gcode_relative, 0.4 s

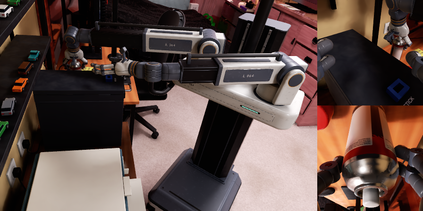R 286 -815 147, -27 -30 -92, 74 -67 1, 57, tips 0 -38 145, 12 37 146, -12 36 146. L 421 -471 348, 6 -98 -21, -100 -6 0, 93, tips 0 55 145, 12 -54 147, -12 -54 147. Camera 1106 187 832, -72 -38 -58, -55 83 13

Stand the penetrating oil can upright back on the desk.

T1 G91 G1 X-4.1 Y-6.1 Z-30.3 A0.2 B0.3 C-0.3 S42.5
T2 G91 G1 X0.0 Y0.0 Z0.0 A0.0 B0.0 C0.0 S93.0
